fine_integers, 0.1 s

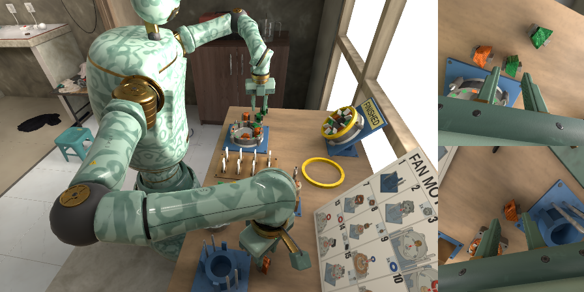R 413 -509 73, 1 0 -100, -73 -68 -1, 34. L 458 107 73, 0 0 -100, 100 -2 0, 34. Base. Camera 357 -752 593, -7 76 -64, 100 4 -7
41317,-50883,7273,-28750,12530,-79,3429,45761,10665,7302,-22461,-21951,50,3427,0,0,0

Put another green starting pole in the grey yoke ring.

41324,-50899,7250,-28751,12529,-75,3429,45798,10650,6454,-22406,-22090,-39,2627,20,-15,-1
